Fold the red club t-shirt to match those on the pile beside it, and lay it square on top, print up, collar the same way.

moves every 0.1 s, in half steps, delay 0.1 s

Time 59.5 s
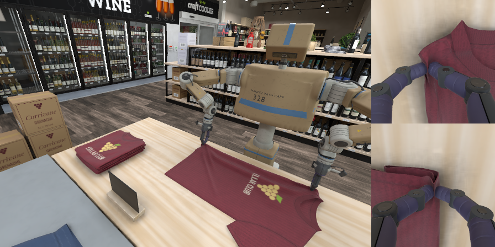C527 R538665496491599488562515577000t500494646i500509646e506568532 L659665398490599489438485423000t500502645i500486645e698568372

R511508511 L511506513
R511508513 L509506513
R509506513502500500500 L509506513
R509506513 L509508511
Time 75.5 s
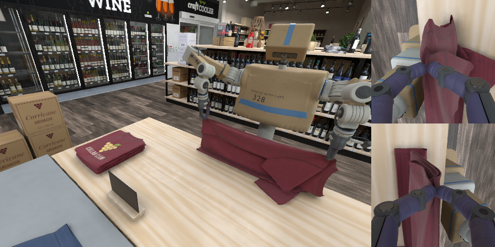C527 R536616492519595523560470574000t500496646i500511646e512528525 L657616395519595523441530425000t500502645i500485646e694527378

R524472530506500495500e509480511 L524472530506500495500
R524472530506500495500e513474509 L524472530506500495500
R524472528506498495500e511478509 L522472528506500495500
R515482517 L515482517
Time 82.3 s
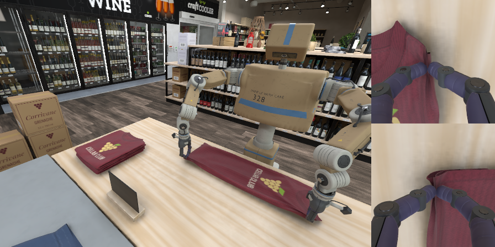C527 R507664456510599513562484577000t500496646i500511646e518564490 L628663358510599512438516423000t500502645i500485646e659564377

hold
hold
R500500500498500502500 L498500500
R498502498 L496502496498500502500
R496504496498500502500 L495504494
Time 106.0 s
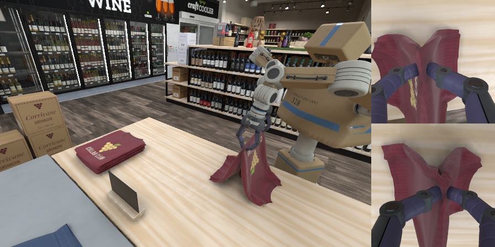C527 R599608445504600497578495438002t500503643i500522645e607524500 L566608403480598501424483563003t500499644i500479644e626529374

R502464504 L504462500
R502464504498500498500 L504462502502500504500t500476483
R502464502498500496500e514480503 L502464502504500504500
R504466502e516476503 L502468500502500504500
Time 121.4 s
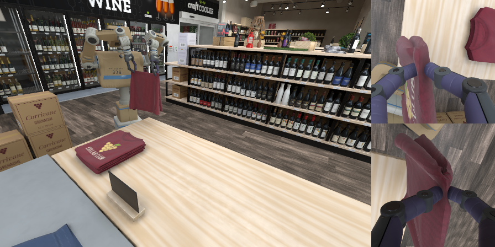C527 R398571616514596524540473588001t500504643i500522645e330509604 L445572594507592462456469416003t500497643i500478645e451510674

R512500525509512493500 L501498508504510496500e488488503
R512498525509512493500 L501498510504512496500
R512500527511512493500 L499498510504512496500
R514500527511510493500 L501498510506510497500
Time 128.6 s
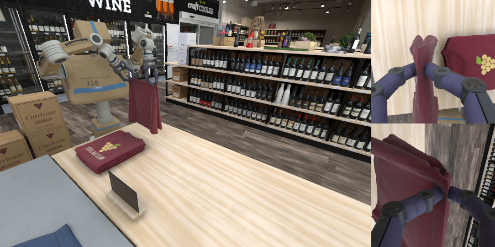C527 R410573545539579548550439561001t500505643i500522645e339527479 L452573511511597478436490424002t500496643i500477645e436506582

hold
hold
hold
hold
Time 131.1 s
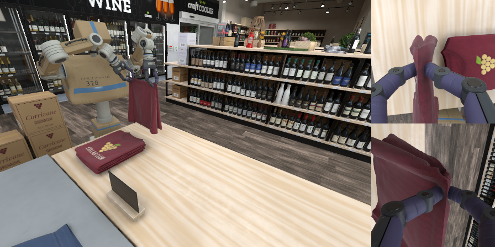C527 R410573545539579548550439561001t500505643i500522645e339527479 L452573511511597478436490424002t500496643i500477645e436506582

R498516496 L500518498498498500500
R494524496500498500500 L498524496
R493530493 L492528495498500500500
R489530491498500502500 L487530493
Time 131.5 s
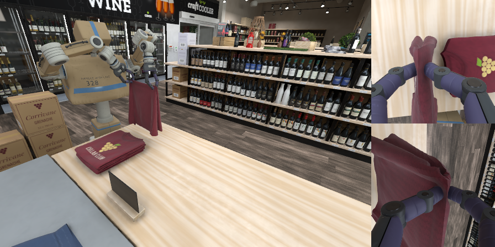C527 R410577544538579548549439562001t500505643i500522645e340529478 L452577511511597478437489423002t500496643i500477645e438508582

R485526489 L485526489496500500500
R479522482496500502500 L480520480494500498500
R476518476496500502500 L476518476494500498500
R474514474496500504500 L474514474494500500500
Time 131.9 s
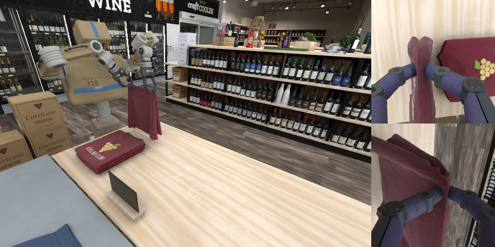C527 R407584540537581546550441563001t500505643i500522645e339532475 L449583507512596475437488423002t500496643i500477645e440511581

R474510474 L476510476494502500500
R476506476498500502500 L478508478494502500500
R478506478496500502500 L478506478494500500500
R478510478496498504500 L478510478494500500500
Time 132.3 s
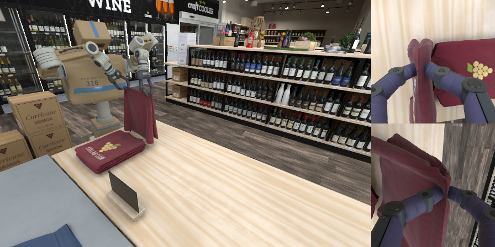C527 R403586534536582544551443564001t500505643i500522645e335534471 L444586501512595471436485424003t500496643i500477645e440513577

R478514478496498504500 L478516478494500500500
R478516476498500504500 L478518476494500500500
R478518478498500504500 L478518476492500499500
R478518478496500502500 L478518478492502499500
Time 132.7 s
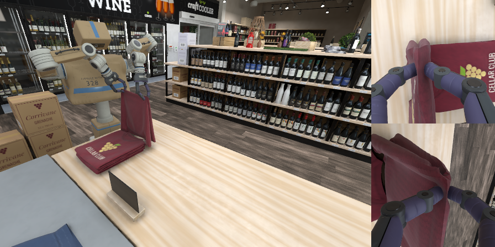C527 R398590529534584542553446566001t500505643i500522645e331535468 L440590496512594467437482425003t500496643i500477645e439515574

R478518478496500502500 L480516478494502500500
R478516478496500504500 L480518478494500500500
R478516478 L478518478494500500500
R478518478498500502500e479506486 L480518480494500500500
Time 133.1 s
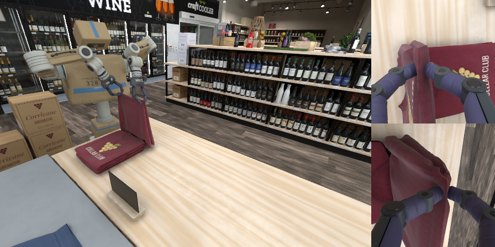C527 R394594524532586540554449567001t500505643i500522645e328537465 L436594490512592463436479426003t500497643i500477645e438518570

R478518478 L480518478492500499500
R478518476 L480516478
R478518476 L478516478494502502500
R478518478 L478518476492502501500
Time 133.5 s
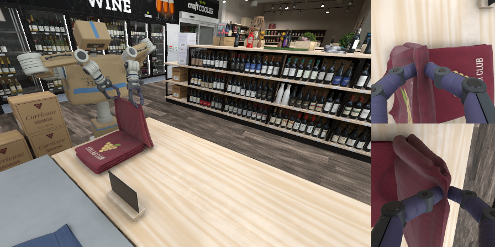C527 R390599518532586539554449567001t500505643i500522645e323539461 L431599485512591459436476427003t500497643i500477645e436521566

R480518478 L480518478492500499500
R480520478502500500500 L480518478494500500500
R480520478502500498500 L480520478494500502500
R480520478 L480522478492502501500
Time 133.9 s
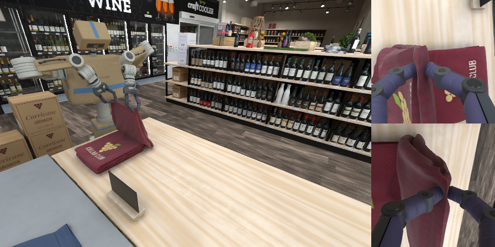C527 R385604512533585540554448567001t500505643i500522645e315544457 L426604479511588455436472429003t500497643i500478645e434526561

R478520478 L482522480
R478522478 L482522480494500502500
R480524478500500500500 L480522478492500501500
R480522478 L480522478492500501500
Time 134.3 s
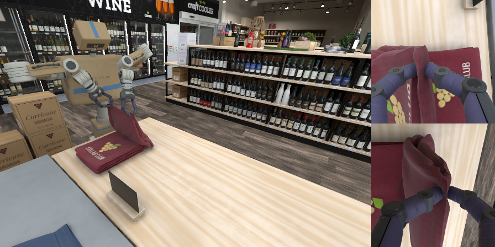C527 R381609507533585540553448567001t500505643i500522645e311547455 L423609474510587451436468430003t500497643i500478645e433530558

R480522478 L482522478494502502500
R480522478502500498500 L482522478494502502500
R482520480 L482520480492500501500
R487512489 L487510489
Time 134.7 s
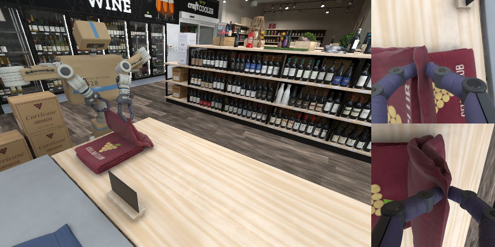C527 R376615501534584542553446566001t500505643i500522645e303553452 L418615468509584447436464432003t500497643i500478645e430536554

hold
hold
hold
hold
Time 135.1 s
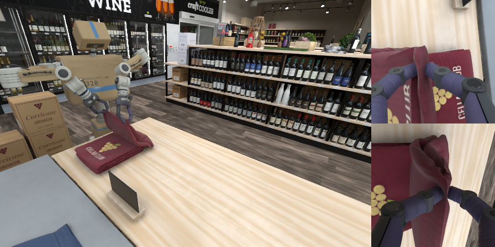C527 R376615501534585541553447566001t500505643i500522645e302553452 L417615468509584446436464432003t500497643i500478645e430536554

hold
L502498504
R502496506 L503498506 B500500499
R505496508500498500500 L507498509 B501499497
R507498509 L509496511500498500500 B501498495
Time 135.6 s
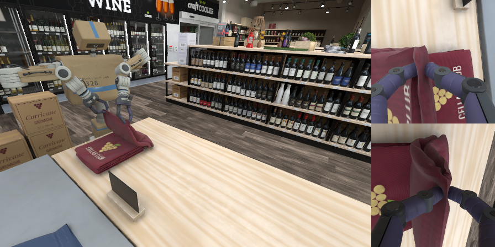C527 R376615501534585541553447566001t500505643i500522645e302553452 L418615468509584446436464433003t500497643i500478645e430536554

R509498509500496500500 L513498513 B501498493
R511498513 L516496519500496500500 B501497491
R515496517500496500500 L522496522 B501496490
R517496517500494500500e526490506 L524498524500494500500 B501496488
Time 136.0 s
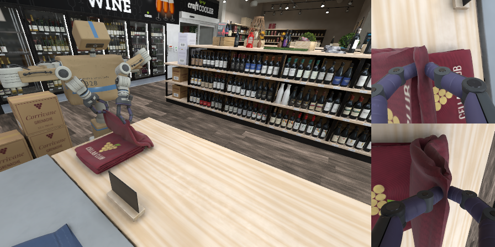C527 R376615501534585541553447566001t500505643i500522645e302553452 L418615468509584446436464433003t500497643i500478645e432535552

R520496520498494500500 L526498528500494498500 B501495485
R522498522498494500500 L530496531500494498500 B501494483
R524498522500492500500 L531498533500494500500 B502494482
R524498522500492500500 L535498535500492500500 B502494482
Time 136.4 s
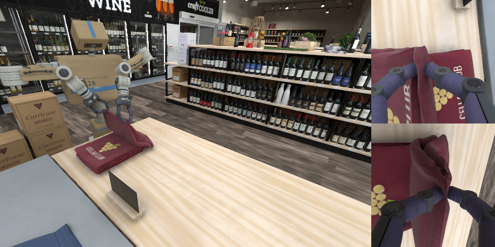C527 R376615501533585541553447566001t500505643i500522645e302551454 L418615468509584447435464433003t500497643i500478645e435534549

R528496524500492500500 L537498535500492500500e526490522 B502493480
R528496528500492498500 L539496539500492500500 B502492478
R528496528500492498500 L541496541500490500500 B502492478
R530498529500490500500 L541498541500490500500 B502492477
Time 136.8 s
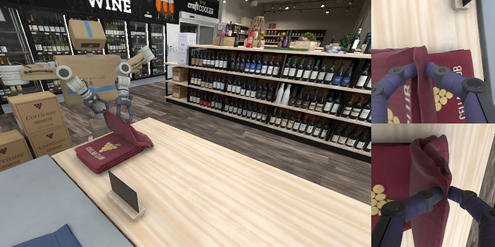C527 R376615501533585541553447566001t500505643i500522645e301551456 L418615468509584446435464433003t500497643i500478645e439531546

R534498529500490500500 L545498542500490500500 B502492476
R534498529500490500500 L545498544500490500500 B502492476
R530496529500492500500 L543498544500490500500 B502492476
R530496529500490498500 L543498544500490500500 B503492476
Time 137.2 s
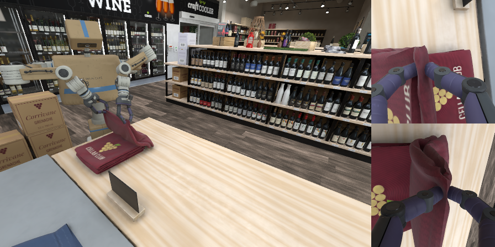C527 R376615501533585542553447566001t500505643i500522645e300550459 L418615468509584446436463433003t500497643i500478645e442530543

R530498529500490498500 L541498541500490498500 B503492477
R532498527500492500500 L543498542500490498500 B502492476
R530496527498492500500 L541496539500492500500e527494532 B502492476
R526496528498492498500 L539496539500492500500 B502492478
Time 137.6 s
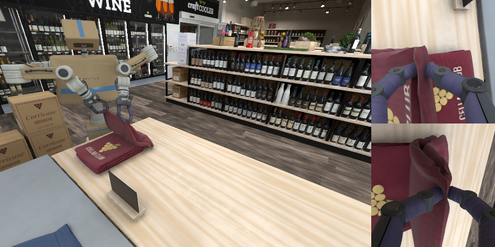C527 R376615501533585542553447566001t500505643i500522645e299550462 L418615468509584446436463433003t500497643i500478645e444530540

R526498526500492498500 L537498537502492500500 B502493479
R524498522500492500500 L533498535502492500500 B502493480
R524498522500492500500 L531498533500492500500 B502494481
R520496522500494498500 L530498531500492498500 B502494483
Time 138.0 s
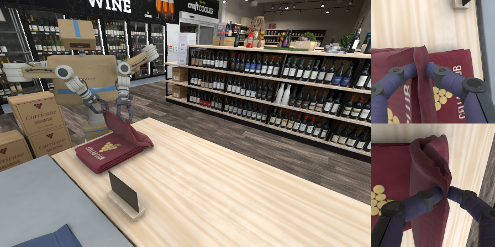C527 R376615501533585541553447566001t500505643i500522645e298549466 L418615468508584446436463433003t500497643i500478645e446529537

R518496520500494498500 L528496526500494498500 B501494485
R515498517500494500500 L522496524500494500500 B501495486
R513498515500496500500 L518496524 B501496487
R511498511500496500500 L516498519500496500500 B501497489
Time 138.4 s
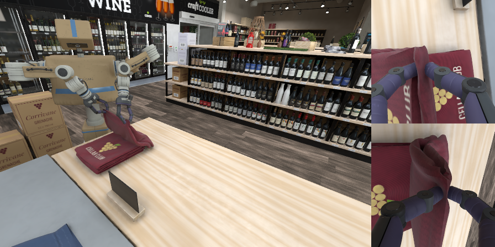C527 R376615501533585542553447566001t500505643i500522645e298549469 L418615468509584446436463433003t500497643i500478645e448529535

R509496511 L515498515 B501497491
R505496508500498498500 L509496511500498498500 B501498494
R502498506 L503496506500498498500 B501498496
R500498504500498500500 L500498504 B500499497
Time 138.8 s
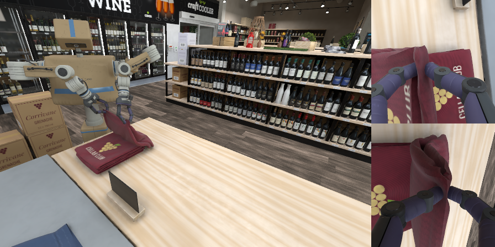C527 R376615501533585541553447566001t500505643i500522645e297549470 L418615468509584446435464433003t500497643i500478645e448529535

hold
L500496504
hold
hold
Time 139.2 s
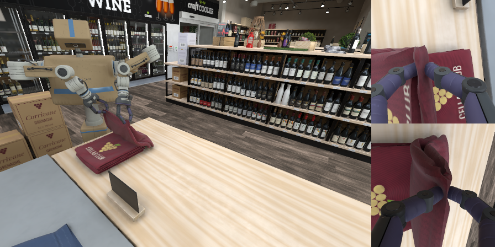C527 R376615501533585542553447566001t500505643i500522645e297549471 L418615468509584446435464433003t500497643i500478645e448529534

hold
hold
hold
hold
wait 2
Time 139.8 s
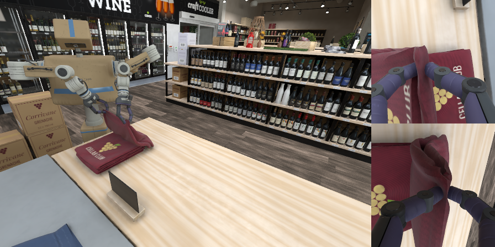C527 R376615500533585542553447566001t500505643i500522645e297549471 L418615467509584446435464433003t500497643i500478645e448529534

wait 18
R491506493498500502500 L491506493500500500500
R481516484496500502500 L485516483500500502500
R478520480494500503500 L480520476
R478520480494500503500 L478520478500500502500
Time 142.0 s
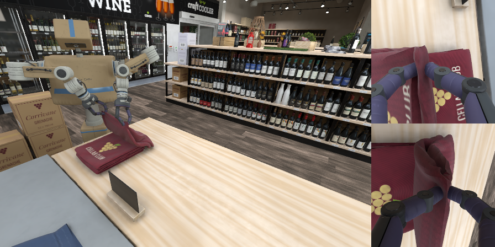C527 R374618498532586540554449567001t500505643i500522645e296549470 L416618465508584447436464433003t500497643i500478645e447531532

R478522480496500504500 L480522478
R478522478496500504500 L480522478500500502500
R478522478494500503500 L478520478
R478520478494500503500 L478520478
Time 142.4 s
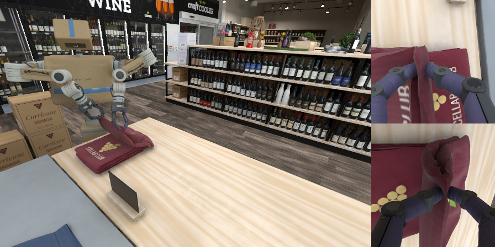C527 R369624492530589536555454569001t500505643i500522645e294551469 L411624459507585447436463432003t500497643i500478645e442535524

R478520480496500504500 L478520476500502502500
R478522478496500506500 L478520476
R478522478494500505500 L480520478500500502500
R478522478494500503500 L480520478500500502500
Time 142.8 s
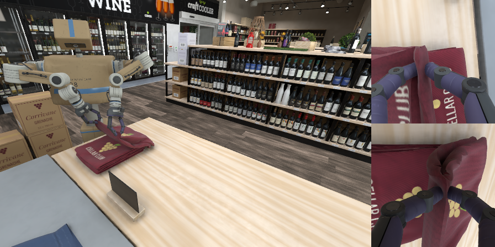C527 R366629487527590533557457570001t500505643i500522645e293552468 L407629454506585448436463433003t500497643i500478645e440538520

R478520478496500504500 L478520478
R478520478496500504500 L478520478
R478522480494500503500 L478522478500502502500
R478522478494500503500 L478522476
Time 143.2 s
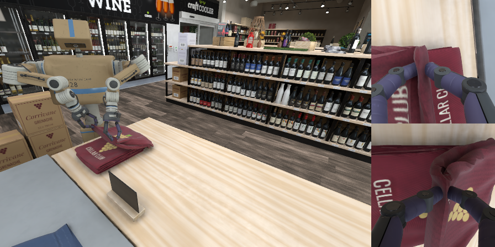C527 R361634482524593529558462572001t500505643i500522645e291553467 L403635448504586448436463432003t500497643i500478645e434544515

R478522478494500503500 L480522478500500502500
R478522478496500504500 L480522478500500502500
R478522478496500506500 L480520476
R480520478494500505500 L478520478500500502500
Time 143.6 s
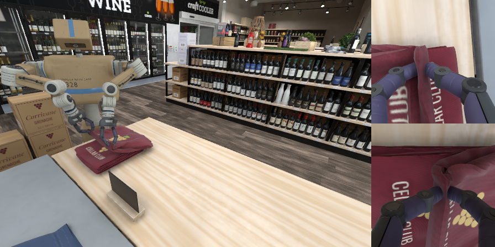C527 R357639477522594527559466573001t500505643i500522645e291555467 L399639444503586449437462432003t500497643i500478645e431547512

R480520480494500503500 L478520478
R478522478494500503500 L480520478
R478522478494500503500 L480520478500502502500
R480520480496500504500 L482520478
